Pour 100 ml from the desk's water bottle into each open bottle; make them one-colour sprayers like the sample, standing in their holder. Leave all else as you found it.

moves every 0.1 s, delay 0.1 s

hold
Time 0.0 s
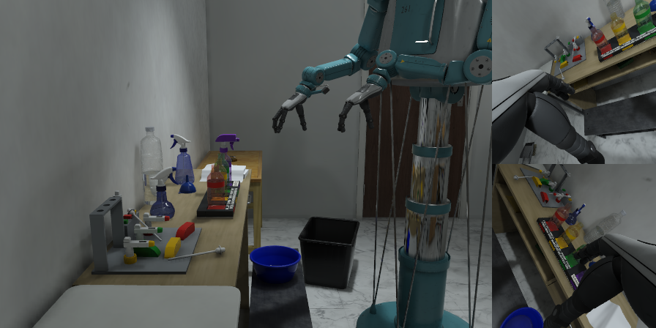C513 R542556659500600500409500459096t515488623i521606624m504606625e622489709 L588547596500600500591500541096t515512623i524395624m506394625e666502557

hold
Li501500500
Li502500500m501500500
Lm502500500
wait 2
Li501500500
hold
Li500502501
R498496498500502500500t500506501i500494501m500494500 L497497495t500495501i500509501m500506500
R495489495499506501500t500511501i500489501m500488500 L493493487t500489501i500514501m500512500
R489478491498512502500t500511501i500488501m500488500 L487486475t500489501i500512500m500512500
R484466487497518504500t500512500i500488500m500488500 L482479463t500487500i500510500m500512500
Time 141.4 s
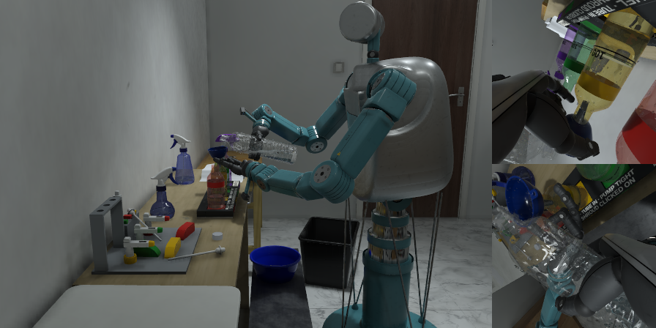C513 R509568624507498400476597496041t514516623i521576625m504568629e572574703 L476579624409466523482483403050t515498624i515409625m506456574e557576532

hold
hold
hold
hold
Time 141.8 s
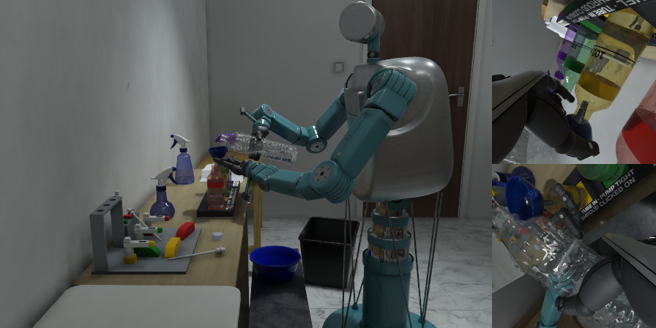C513 R509568624507498400476597496041t514516623i521576625m504568629e572574703 L476579624409466523482483403050t515498624i515409625m506456574e557576532

hold
hold
hold
hold
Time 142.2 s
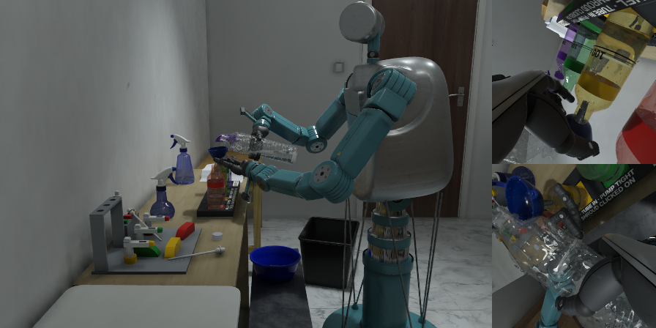C513 R509568624507498400476597496041t514516623i521576625m504568629e572574703 L476579624409466523482483403050t515498624i515409625m506456574e557576532

hold
hold
hold
hold
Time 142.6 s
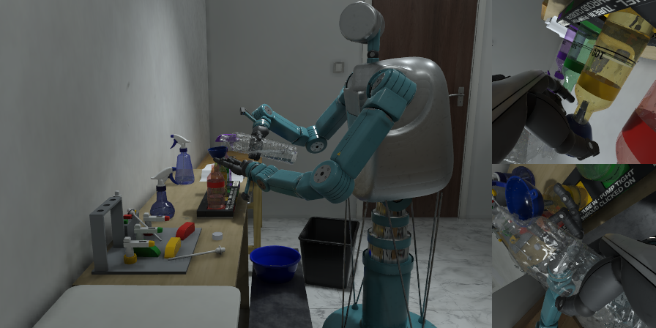C513 R509568624507498400476597496041t514516623i521576625m504568629e572574703 L476579624409466523482483403050t515498624i515409625m506456574e557576532

hold
hold
hold
hold
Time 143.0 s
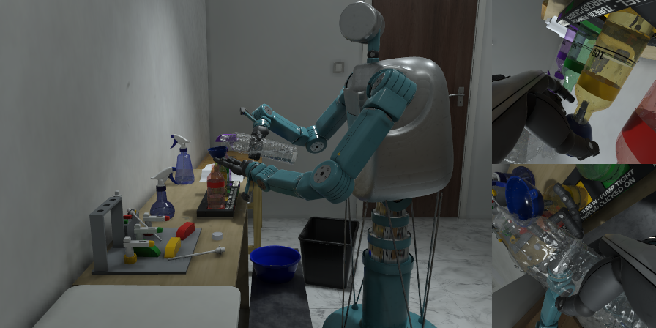C513 R509568624507498400476597496041t514516623i521576625m504568629e572574703 L476579624409466523482483403050t515498624i515409625m506456574e557576532

hold
hold
hold
hold
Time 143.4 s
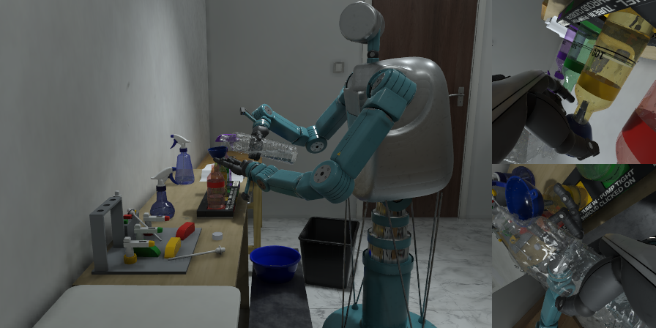C513 R509568624507498400476597496041t514516623i521576625m504568629e572574703 L476579624409466523482483403050t515498624i515409625m506456574e557576532

hold
hold
hold
hold
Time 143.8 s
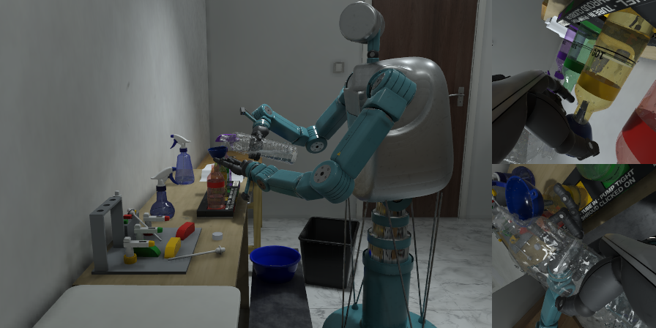C513 R509568624507498400476597496041t514516623i521576625m504568629e572574703 L476579624409466523482483403050t515498624i515409625m506456574e557576532

hold
hold
hold
hold
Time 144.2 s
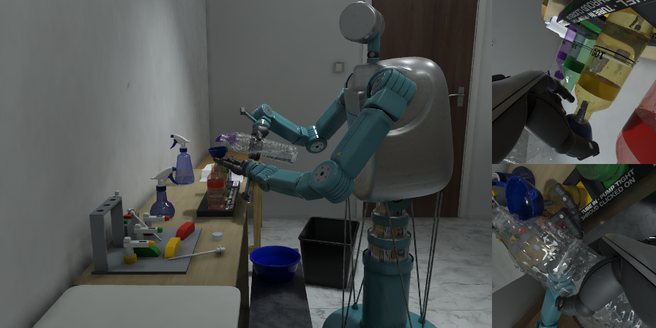C513 R509568624507498400476597496041t514516623i521576625m504568629e572574703 L476579624409466523482483403050t515498624i515409625m506456574e557576532

hold
hold
hold
hold
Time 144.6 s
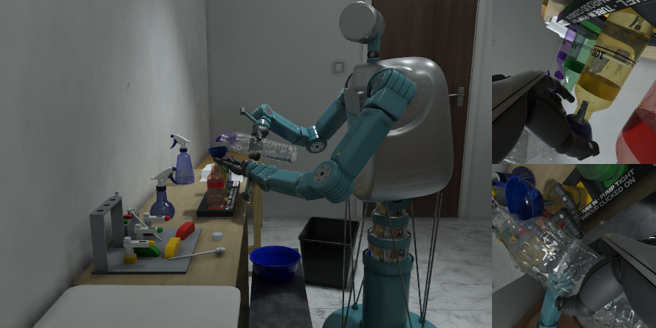C513 R509568624507498400476597496041t514516623i521576625m504568629e572574703 L476579624409466523482483403050t515498624i515409625m506456574e557576532

hold
hold
hold
hold
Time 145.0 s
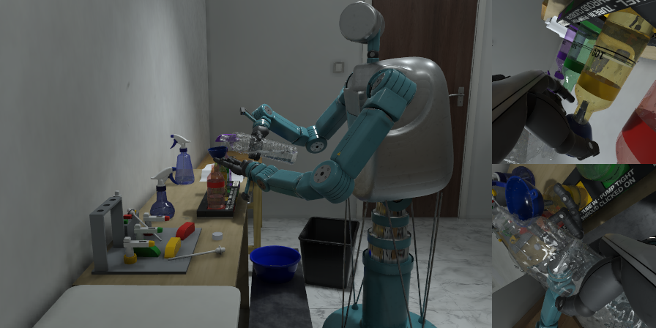C513 R509568624507498400476597496041t514516623i521576625m504568629e572574703 L476579624409466523482483403050t515498624i515409625m506456574e557576532

hold
hold
hold
R500497500 L500496500503500502500
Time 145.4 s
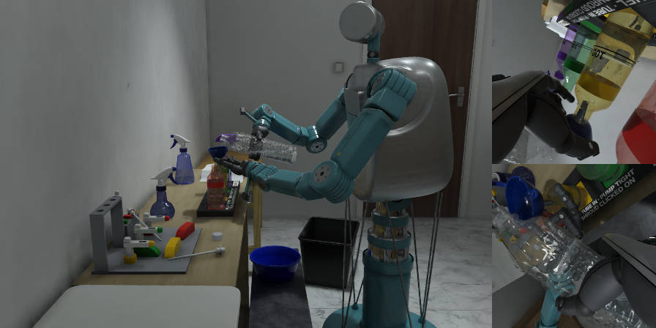C513 R509568624507498400476597496041t514516623i521576625m504568629e572574703 L476579624409466523482483403050t515498624i515409625m506456574e557576532

R500494500 L499492501507500503500
R499492500 L499488501510500505500
R499492500 L500487501511501506500
R500493499 L500488500510501505500
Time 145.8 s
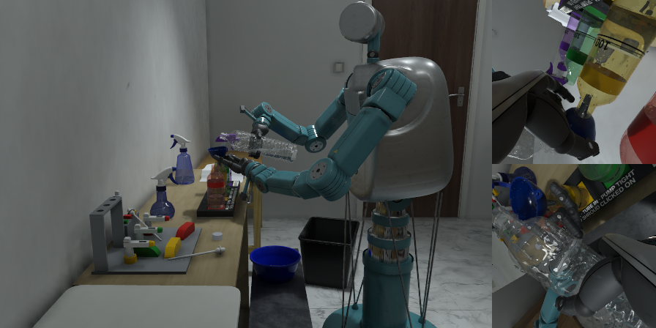C513 R508565624507498400476597496041t514516623i521576625m504568629e570573703 L476574624412457519482494402050t515498624i515409625m506456574e554574533

R500494499 L500490500508501504500
hold
hold
hold
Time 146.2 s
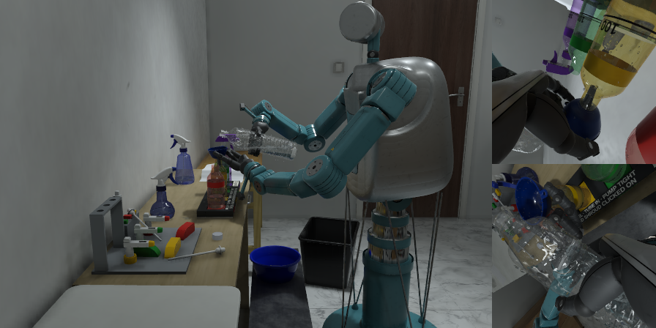C513 R508564624507498400476597496041t514516623i521576625m504568629e570573703 L476571624413453516481500402050t515498624i515409625m506456574e553573534

Lt500494500i500505500
R500499501501501499500
Li500505500
Lt500495500i500505500
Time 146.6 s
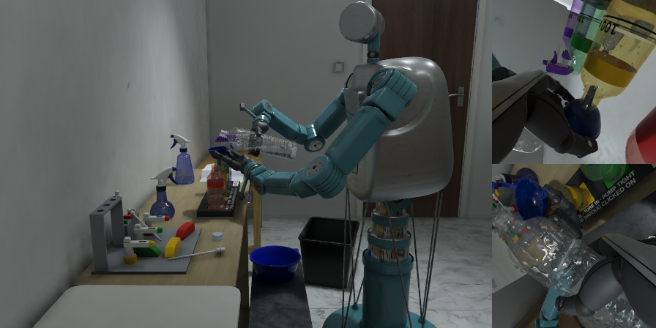C513 R508564624506498400476597497041t514516623i521576625m504568629e570573703 L476571624413453517481500402043t515493624i515414625m506456574e553573534

Lt500495500i500505500
Lt500499500i500501500
Lt500496500i500505500m500500499
Lt500492500i501509500m500500497
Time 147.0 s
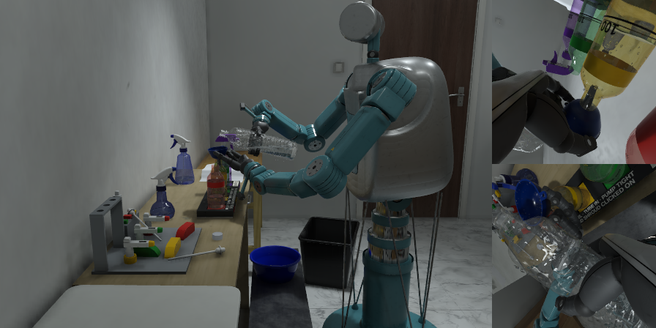C513 R508564624506498400476597497041t514516623i521576625m504568629e570573703 L476571624413453517481500402041t515492624i515415625m506456574e553573534

Lt500489500i501511500
Lm500500497
Lt501488499i501511499m500500497
Lm500500497
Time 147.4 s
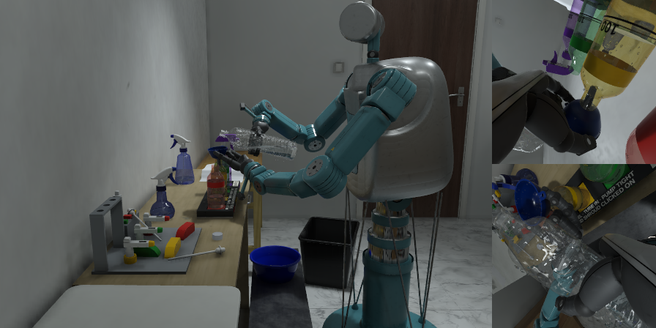C513 R508564624506498400476597497041t514516623i521576625m504568629e570573703 L476571624413453517481500402039t515491624i515417626m506456570e553573534

Lm500500497
Lm500500497
hold
Lm500500497
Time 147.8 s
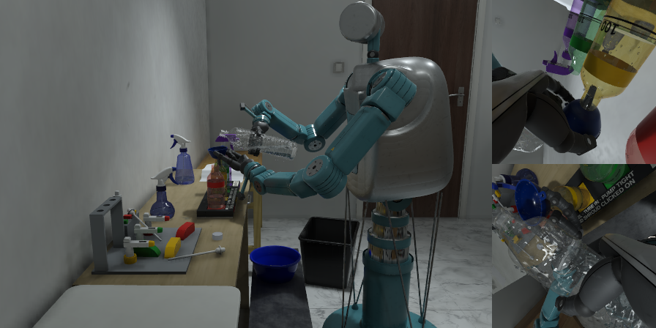C513 R508564624506498400476597497041t514516623i521576625m504568629e570573703 L476571624413453517481500402039t516490624i516417625m506456567e553573534

L500499500
R500494499 L500494500
R500487499 L500487500m500499498
R500482500 L501482500
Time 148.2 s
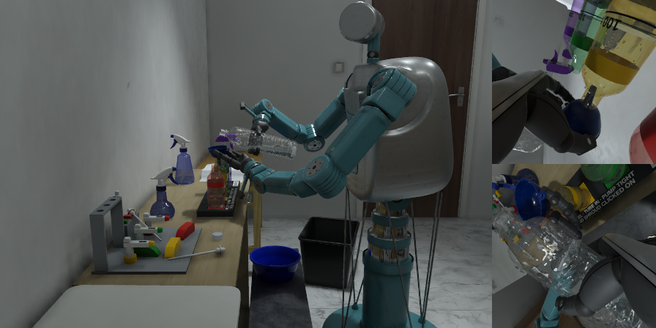C513 R508561624506498400476597497041t514516623i521576625m504568629e569572703 L476569624413453517481500402039t516490624i516417625m506456564e553573533

R500480501 L501480500
R501480504 L501481503e503503502
R501481508 L501483508
R501488516 L502488517
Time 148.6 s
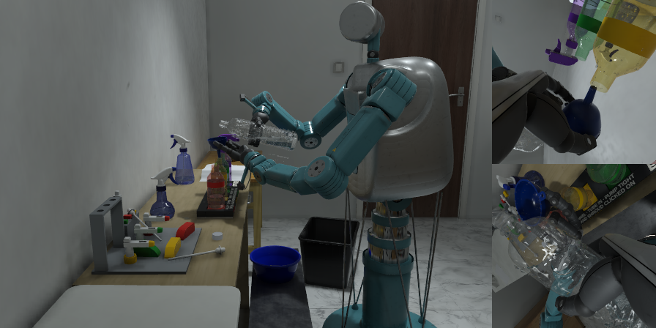C513 R508554625506499400476597497041t514516623i521576625m504568629e566569704 L476561626413453516481500402039t516490624i516417625m506455563e554574534

R502495524 L502494525501500500500
R502499529 L502499529
R503499530 L502500530
R502499529 L502500529
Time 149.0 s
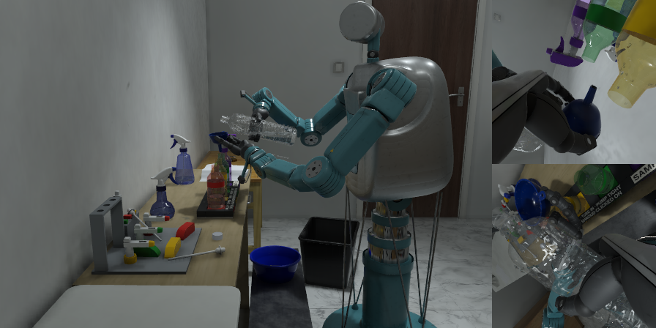C513 R509552636506498400476597497041t514516623i521576625m504568629e569567710 L477560637413453516481501402039t516490624i516417625m506455563e553575544

R502500529 L503499529
R502500527 L503500527
R502500522 L502500523
R501499514 L501500514
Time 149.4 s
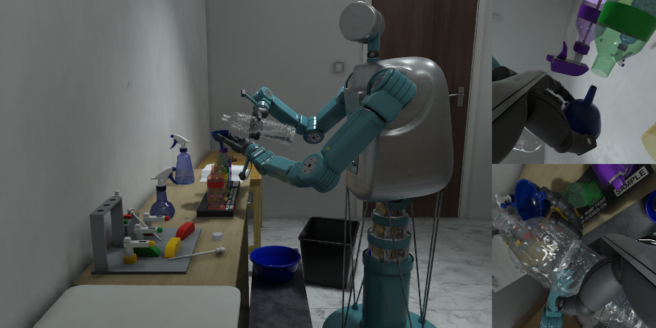C513 R509552648506498400476597497041t514516623i521576625m504568629e573565716 L477560648413452516482501402039t516490624i516417625m506455563e552574554

hold
hold
hold
hold
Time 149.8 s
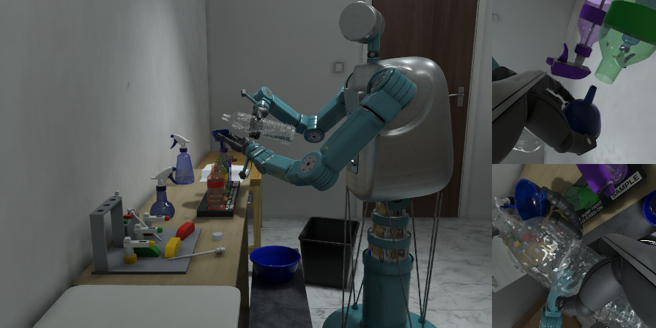C513 R509552649506498400476597497041t514516623i521576625m504568629e573565716 L477559650413453516481501402039t516490624i516417625m506455563e552574556

hold
hold
hold
hold
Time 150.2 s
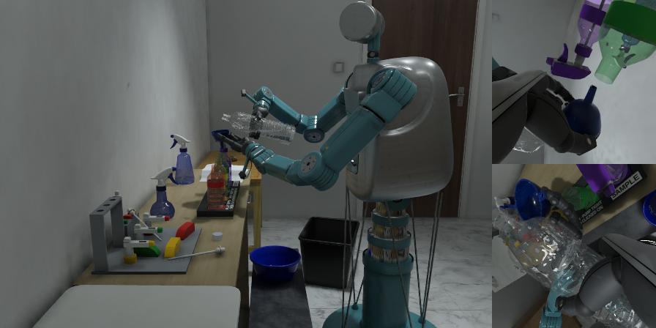C513 R509552649506498400476597497041t514516623i521576625m504568629e573565716 L477560650413453516481501402039t516490624i516417625m506455563e552574555

hold
hold
hold
R500502500 L500504500498500503500
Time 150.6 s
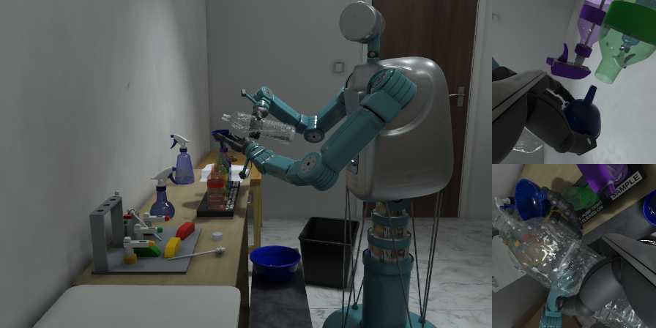C513 R509552649506498400476597497041t514516623i521576625m504568629e573565716 L477560650413453516481501402039t516490624i516417625m506455563e552574555

R500505500 L499509500497500506500
R500509500 L499512500497499507500
R500512500 L499514500498500506500
R501514500 L500515500
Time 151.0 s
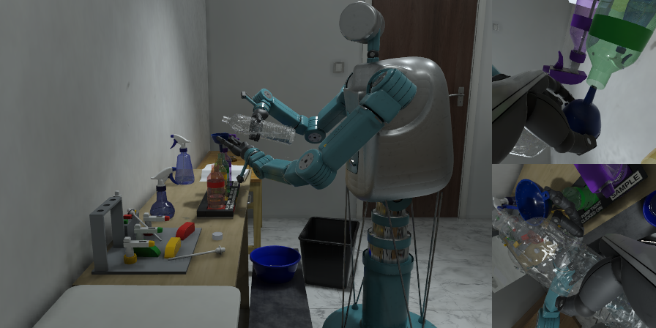C513 R509556649506498400476597497041t514516623i521576625m504568629e575566716 L477564650418446518482495402039t516490624i516417625m506455563e550572556

R501515500 L500516500
R500515500 L501515500
R500513500 L501512500t501492500i500508500
R500510499 L500508500t500497500i500503500
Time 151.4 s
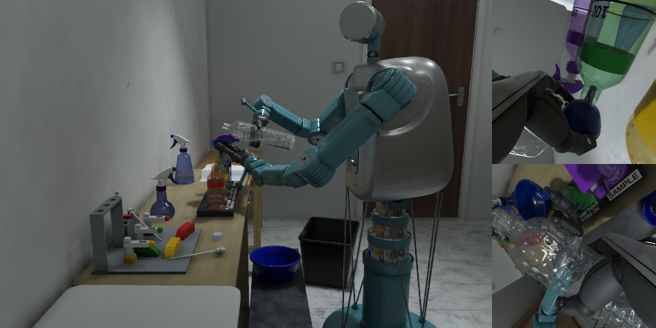C513 R509562649506498400476597497041t514516623i521576625m504568629e577568715 L477570650418446518482495402039t516490624i516417625m506455563e549572558

R501507499501500498500 L500503500t500501500i500499500
R501503500501500497500 Li500499500
R500501500501500497500 Lt500502500i500498500
R500500500501500497500 Lt500502500i500498500
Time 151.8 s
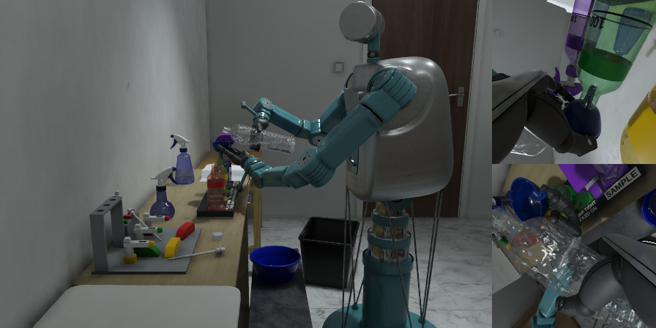C513 R509564649506499400478597497041t514516623i521576625m504568629e577569715 L477571650418446518482495402042t516492624i515415625m506455563e549572558

R501500500501500496500 Lt500506500i500494500m500500502
R501500500500500495500 L500502500498499498500m500501506
R501500500500500495500 L500505500496499496500t499504500
R501500500501500495500 L500508499495499494500m500500506
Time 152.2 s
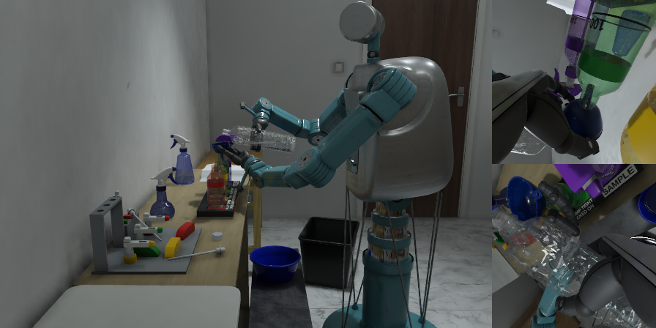C513 R510564649506498400483599497041t514516623i521576625m504568629e577568715 L477572650416449519482493402050t516498624i515409625m506456568e550573557

R501500500501500495500 L501510499493499492500m500500506
R501500500501500494500 L501511499492499491500
R501500500501500494500 L501511499493499491500
R500500500501500495500 L500508499494499493500m500500501
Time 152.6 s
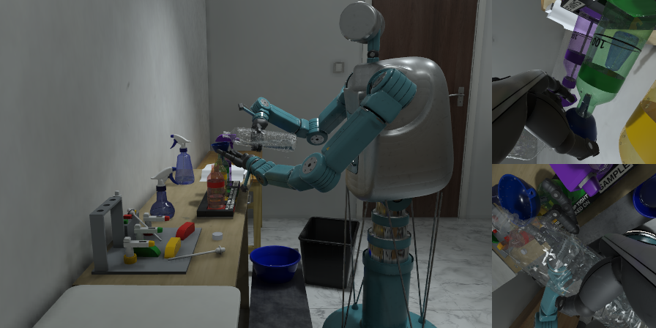C513 R510565649506499400490599499041t514516623i521576625m504568629e575567715 L477577649410461522483485403050t515498624i515409625m506456573e554576555

R500500500501499495500 L501505500496500495500
R500500500501500496500 L501503500
R500500500501500496500
R500499500501500496500
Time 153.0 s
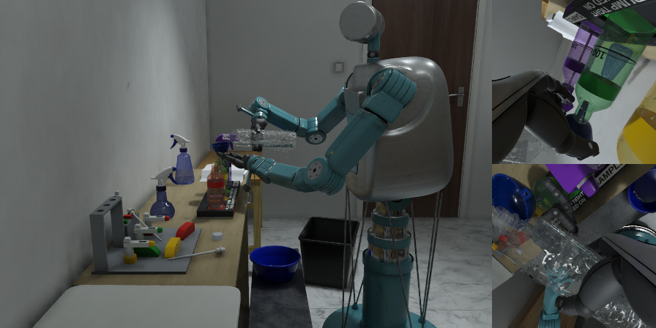C513 R510565649506500400495600500041t514516623i521576625m504568629e574567715 L477579649409466523482483403050t515498624i515409625m506456574e556578555

R500498500500500497500
R500499500500500498500
R501499500
hold
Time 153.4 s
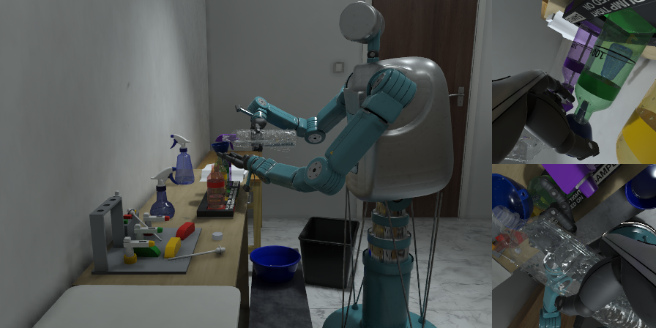C513 R510565649506500400498600500041t515516623i521576625m504567629e573566715 L477579649409466523482483403050t515498624i515409625m506456574e556578555

hold
hold
hold
hold
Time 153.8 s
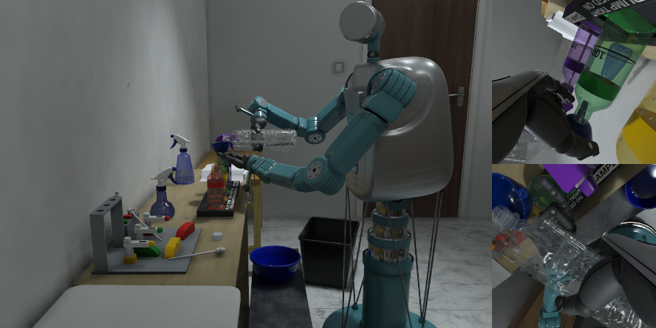C513 R510565649506500400498600500041t515516623i521576625m504567629e573566715 L477579649409466523482483403050t515498624i515409625m506456574e556578555

hold
hold
hold
hold
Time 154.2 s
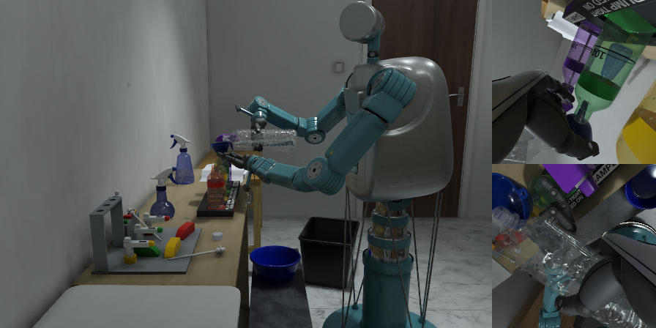C513 R510565649506500400498600500041t515516623i521576625m504567629e573566715 L477579649409466523482483403050t515498624i515409625m506456574e556578555

hold
hold
hold
hold
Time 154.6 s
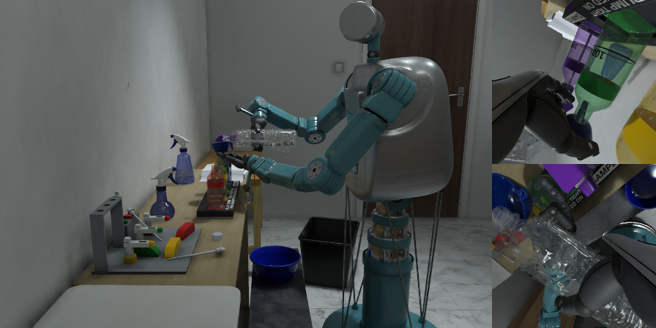C513 R510565649506500400498600500041t515516623i521576625m504567629e573566715 L477579649409466523482483403050t515498624i515409625m506456574e556578555

hold
hold
hold
hold
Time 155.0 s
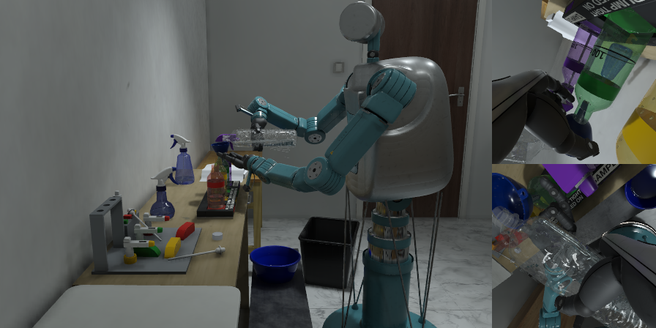C513 R510565649506500400498600500041t515516623i521576625m504567629e573566715 L477579649409466523482483403050t515498624i515409625m506456574e556578555

hold
hold
hold
hold
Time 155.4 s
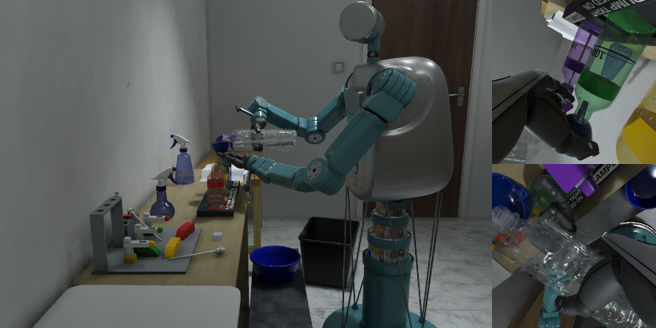C513 R510565649506500400498600500041t515516623i521576625m504567629e573566715 L477579649409466523482483403050t515498624i515409625m506456574e556578555

hold
hold
hold
hold
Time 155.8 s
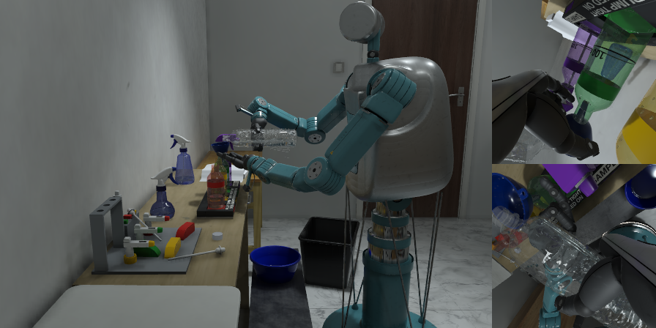C513 R510565649506500400498600500041t515516623i521576625m504567629e573566715 L477579649409466523482483403050t515498624i515409625m506456574e556578555

hold
hold
hold
hold
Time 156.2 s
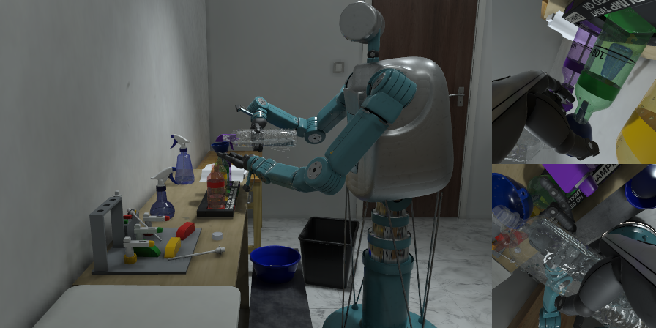C513 R510565649506500400498600500041t515516623i521576625m504567629e573566715 L477579649409466523482483403050t515498624i515409625m506456574e556578555

hold
hold
hold
hold
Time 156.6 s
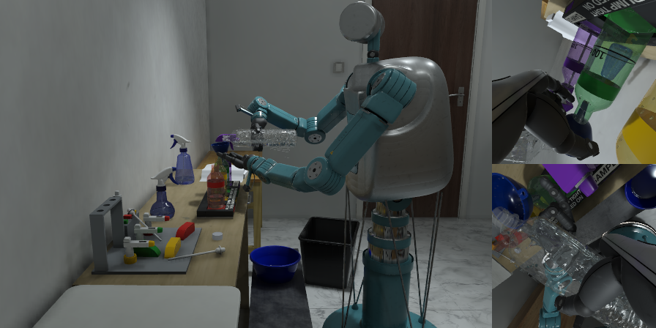C513 R510565649506500400498600500041t515516623i521576625m504567629e573566715 L477579649409466523482483403050t515498624i515409625m506456574e556578555

hold
hold
hold
hold
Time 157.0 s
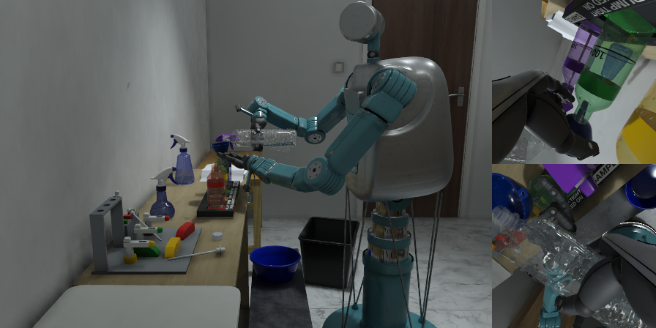C513 R510565649506500400498600500041t515516623i521576625m504567629e573566715 L477579649409466523482483403050t515498624i515409625m506456574e556578555

hold
hold
hold
hold
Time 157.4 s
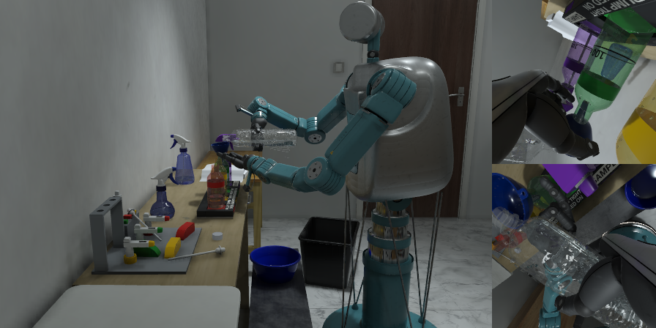C513 R510565649506500400498600500041t515516623i521576625m504567629e573566715 L477579649409466523482483403050t515498624i515409625m506456574e556578555

R500498500501500499500
R499497500501500498500
R499497500
R500498500500500498500
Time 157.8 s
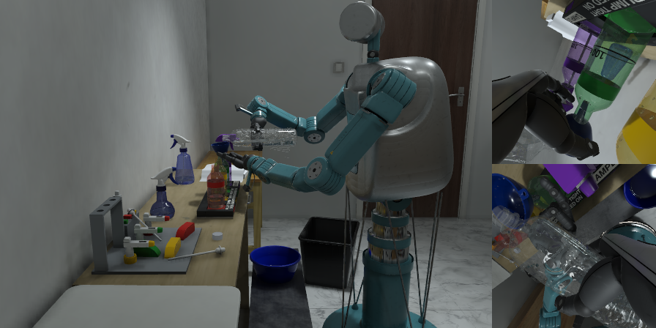C513 R510564649506500400500600500041t515516623i521576625m504567629e572566715 L477579649409466523482483403050t515498624i515409625m506456574e556578555

R500498500500500498500
R500499500
hold
hold
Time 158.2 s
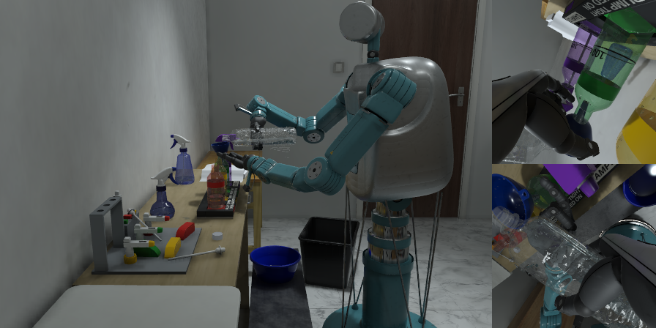C513 R510564649506500400501600500041t515516623i521576625m504567629e572566715 L477579649409466523482483403050t515498624i515409625m506456574e556578555

hold
hold
hold
hold
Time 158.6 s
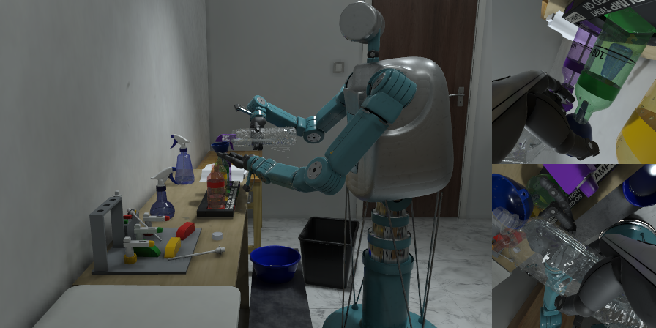C513 R510564649506500400501600500041t515516623i521576625m504567628e572566715 L477579649409466523482483403050t515498624i515409625m506456574e556578555

R500498500501500499500
R500497500501500498500
R500497500
R500498500500500498500
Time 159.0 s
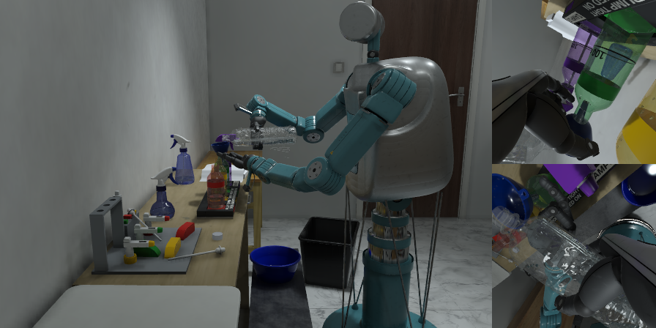C513 R510563649506500400503600501041t515516623i521576625m504567629e572565715 L477579649409466523482483403050t515498624i515409625m506456574e556578555

R500498500
hold
hold
hold
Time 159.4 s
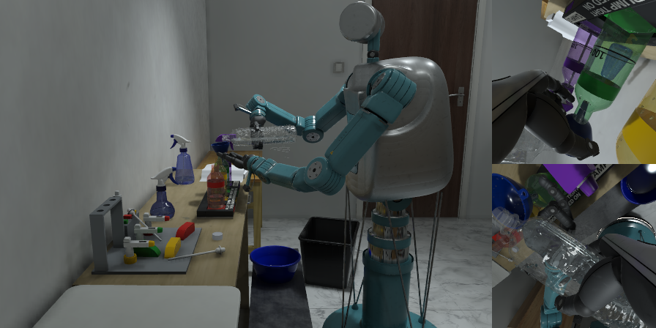C513 R510563649506500400504600500041t515516623i521576625m504567628e571565715 L477579649409466523482483403050t515498624i515409625m506456574e556578555

hold
hold
hold
R500499500501500499500
